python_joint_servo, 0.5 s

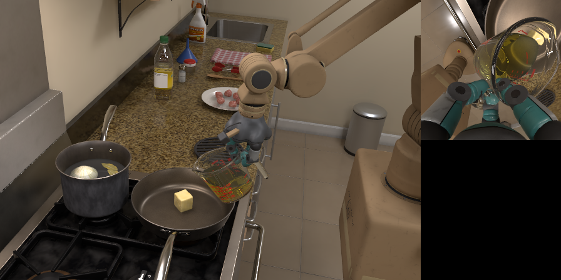R joints -20 17 129 -2 88 77, 479 154 1173, 4 -2 -100, 54 -84 4, 7, tips 0 -14 117, 12 7 121, -12 7 121. Torso joints 259. Camera 410 1077 1728, 14 -86 -49, -98 -20 6
arm.servo_j([-0.345, 0.299, 2.254, -0.030, 1.541, 1.347])
arm.gripper.move(0.007)
arm.move_thumb(0.000, -0.014, 0.117)
arm.move_index(0.012, 0.007, 0.121)
arm.move_middle(-0.012, 0.007, 0.121)
torso.move(0.259)

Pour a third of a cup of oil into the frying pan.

arm.servo_j([-0.328, 0.348, 2.210, -0.001, 1.635, 1.328])
arm.gripper.move(0.001)
arm.move_thumb(0.000, 0.004, 0.103)
arm.move_index(-0.013, -0.005, 0.096)
arm.move_middle(0.013, -0.004, 0.097)
